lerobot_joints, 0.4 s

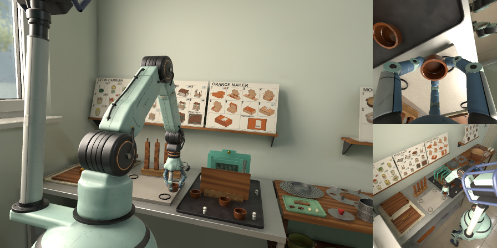R joints 5 35 112 0 28 -129, 452 -43 76, 0 -1 -100, -56 83 -1, 47, tips 0 -33 146, 27 15 146, -27 15 146. Torso joints 307. Base. Camera -548 -367 533, 96 26 -14, 27 -96 5
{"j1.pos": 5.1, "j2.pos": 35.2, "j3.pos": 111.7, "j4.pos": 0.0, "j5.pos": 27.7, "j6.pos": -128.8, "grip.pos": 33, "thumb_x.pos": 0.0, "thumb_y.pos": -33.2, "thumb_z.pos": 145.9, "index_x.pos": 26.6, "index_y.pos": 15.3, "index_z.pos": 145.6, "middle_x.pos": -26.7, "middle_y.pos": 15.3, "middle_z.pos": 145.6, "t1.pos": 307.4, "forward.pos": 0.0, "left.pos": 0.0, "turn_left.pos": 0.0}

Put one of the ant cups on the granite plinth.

{"j1.pos": -6.5, "j2.pos": 39.8, "j3.pos": 100.4, "j4.pos": -1.8, "j5.pos": 34.3, "j6.pos": -119.6, "grip.pos": 23, "thumb_x.pos": 0.0, "thumb_y.pos": -22.9, "thumb_z.pos": 142.8, "index_x.pos": 12.9, "index_y.pos": 7.7, "index_z.pos": 140.6, "middle_x.pos": -13.0, "middle_y.pos": 7.7, "middle_z.pos": 140.3, "t1.pos": 307.4, "forward.pos": -0.1, "left.pos": 0.0, "turn_left.pos": 0.0}
